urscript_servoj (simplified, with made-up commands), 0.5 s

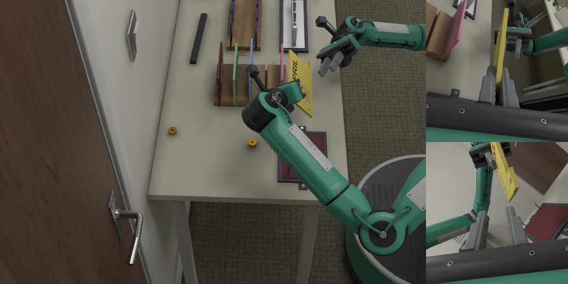R joints -10 17 -12 127 -83 46 -23, 429 -51 156, 37 91 16, 70 -16 -70, 26. L joints 48 33 -41 97 -64 85 -24, 526 65 212, -39 -82 -42, -83 11 55, 6. Torso joints 601. Base. Camera 606 1166 1345, 8 -62 -78, -100 -6 -5
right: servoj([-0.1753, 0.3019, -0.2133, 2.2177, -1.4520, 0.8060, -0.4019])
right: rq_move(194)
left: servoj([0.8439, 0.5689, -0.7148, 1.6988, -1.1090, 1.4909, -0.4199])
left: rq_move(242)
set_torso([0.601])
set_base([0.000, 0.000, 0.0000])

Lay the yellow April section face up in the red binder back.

right: servoj([-0.1752, 0.3016, -0.2130, 2.2169, -1.4513, 0.8060, -0.4026])
left: servoj([0.7685, 0.6477, -0.6705, 1.6855, -0.9488, 1.5637, -0.4000])
left: rq_move(254)
set_base([0.000, 0.000, 0.0003])
